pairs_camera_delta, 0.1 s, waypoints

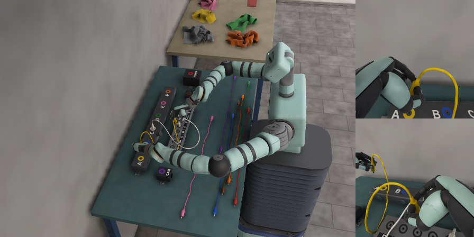R -11 23 1815, -22 97 -4, -95 -21 25, 2, tips 15 28 90, 15 49 92, 5 37 53. L -182 123 1705, -3 -12 99, 100 -5 3, 2, tips 15 -28 89, 16 -48 91, 5 -38 52. Base. Camera 2275, -5 -72 -69

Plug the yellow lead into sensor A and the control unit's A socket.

R: position x=-5 y=+22 z=+21 rotation rx=-6.5 ry=-1.9 rz=+1.8 grip=-2 thumb thumb_x=+2 thumb_y=+15 thumb_z=-8 index index_x=+3 index_y=-15 index_z=-9 middle middle_x=+0 middle_y=+0 middle_z=+0 | L: position x=-12 y=+18 z=+24 rotation rx=+7.3 ry=-0.7 rz=-2.7 grip=-2 thumb thumb_x=+2 thumb_y=-15 thumb_z=-8 index index_x=+2 index_y=+15 index_z=-10 middle middle_x=+0 middle_y=+0 middle_z=+0 | base forward=+0 left=+0 turn_left=+0.0
